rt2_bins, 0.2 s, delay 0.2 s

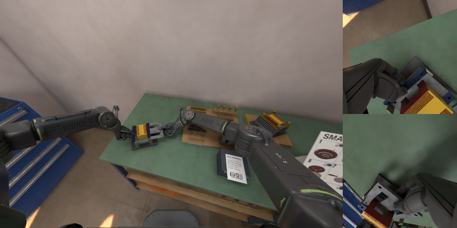R 543 67 909, -15 99 0, 2 0 -100, 1, tips 10 33 104, 19 46 105, 4 46 105, -9 36 47, -18 35 43. L 505 225 915, 15 -75 -64, 9 -64 76, 1, tips 12 -32 104, 19 -46 105, 5 -45 105, -9 -36 47, -18 -35 43. Base. Head 0 46. Camera 136 1 1463, 69 0 -72, 0 -100 0

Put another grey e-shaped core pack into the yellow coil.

0 128 132 128 128 128 132 255 128 128 128 128 128 128 128 128 128 128 128 128 128 128 128 128 125 127 128 128 132 255 128 128 128 128 128 128 128 128 128 128 128 128 128 128 128 128 128 128 128 128
